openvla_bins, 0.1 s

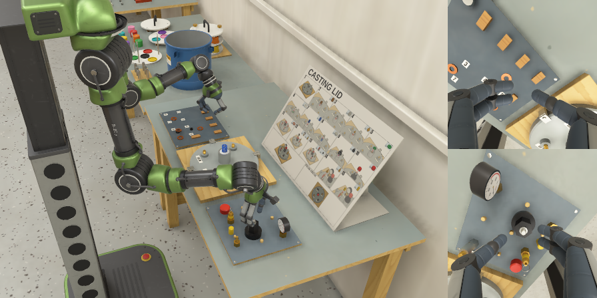R 102 222 1484, 0 80 60, -57 50 -66, 50, tips 0 -34 145, 12 33 147, -12 33 147. L -56 -162 1990, -6 78 62, 88 34 -34, 26, tips 0 22 130, 12 -21 131, -12 -21 131. Base. Camera 1987, 1 -80 -60

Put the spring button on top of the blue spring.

128 128 128 128 128 128 101 128 128 128 128 128 128 128 128 128 124 121 145 128 121 124 53 128 128 128 128 128 128 128 128 128 128 128 128
